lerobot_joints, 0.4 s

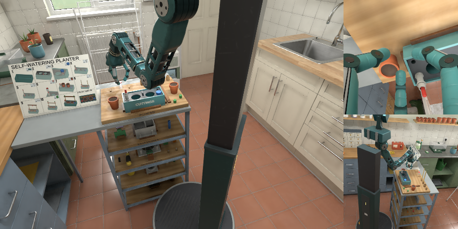R joints 24 24 100 11 -85 166, 522 -176 161, 0 0 -100, -99 13 0, 40, tips 0 -28 152, 24 14 153, -24 14 153. Torso joints 842. Base. Camera -188 588 661, 36 -71 -61, -90 -43 -4
{"j1.pos": 24.1, "j2.pos": 23.6, "j3.pos": 99.8, "j4.pos": 10.7, "j5.pos": -84.6, "j6.pos": 165.9, "grip.pos": 27, "thumb_x.pos": 0.0, "thumb_y.pos": -27.9, "thumb_z.pos": 152.3, "index_x.pos": 24.4, "index_y.pos": 14.1, "index_z.pos": 152.8, "middle_x.pos": -24.5, "middle_y.pos": 14.1, "middle_z.pos": 152.8, "t1.pos": 841.9, "forward.pos": 0.0, "left.pos": 0.0, "turn_left.pos": 0.0}

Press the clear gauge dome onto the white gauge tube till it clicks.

{"j1.pos": 27.6, "j2.pos": 38.2, "j3.pos": 64.1, "j4.pos": 8.5, "j5.pos": -60.0, "j6.pos": 165.7, "grip.pos": 27, "thumb_x.pos": 0.0, "thumb_y.pos": -28.0, "thumb_z.pos": 152.3, "index_x.pos": 24.6, "index_y.pos": 14.3, "index_z.pos": 152.8, "middle_x.pos": -25.0, "middle_y.pos": 14.5, "middle_z.pos": 152.8, "t1.pos": 841.9, "forward.pos": -0.2, "left.pos": 0.0, "turn_left.pos": 0.0}
